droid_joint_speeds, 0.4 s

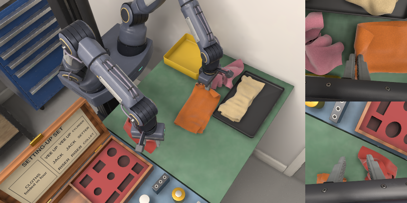R joints -20 37 -35 78 0 68 52, 538 -271 162, 0 0 -100, -87 -50 0, 42. L joints -12 47 -3 85 -22 54 24, 534 135 53, 0 0 -100, 1 -100 0, 4. Torso joints 525. Camera 889 -548 1091, -41 38 -83, 78 62 -10

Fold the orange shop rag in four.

[0.00, 0.00, 0.00, 0.00, 0.00, 0.00, 0.00, 0.62, -0.08, -0.02, 0.02, -0.06, 0.02, 0.10, 0.05, 1.00, 0.000]
